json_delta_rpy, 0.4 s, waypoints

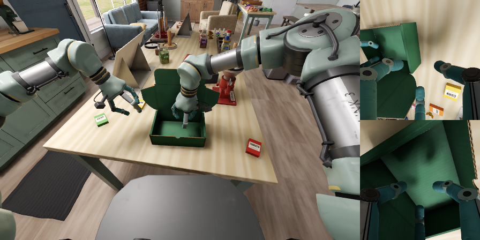R 515 -17 856, 1 8 -100, -49 87 7, 51, tips 0 -34 147, 29 17 147, -29 16 147. L 518 194 927, 4 -44 -90, -34 84 -42, 60, tips 0 36 146, 36 -20 146, -31 -18 146. Base. Head 0 47. Camera 106 3 1297, 68 0 -73, 0 -100 0

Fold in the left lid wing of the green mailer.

{"right": {"position": {"x": 6.3, "y": -3.4, "z": -59.1}, "rotation": {"roll": -1.2, "pitch": 0.0, "yaw": -0.4}, "thumb": {"thumb_x": 0.0, "thumb_y": 0.4, "thumb_z": -0.1}, "index": {"index_x": -0.3, "index_y": 0.4, "index_z": -0.1}, "middle": {"middle_x": -0.4, "middle_y": 0.1, "middle_z": 0.0}}, "left": {"position": {"x": 70.2, "y": 22.7, "z": 5.9}, "rotation": {"roll": -23.9, "pitch": 7.2, "yaw": 15.4}, "grip": 0.40, "thumb": {"thumb_x": 0.0, "thumb_y": -0.6, "thumb_z": -0.4}, "index": {"index_x": -3.2, "index_y": 1.8, "index_z": 0.4}, "middle": {"middle_x": 0.4, "middle_y": 0.5, "middle_z": -0.1}}, "base": {"forward": 0.0, "left": -0.1, "turn_left": 0.0}}
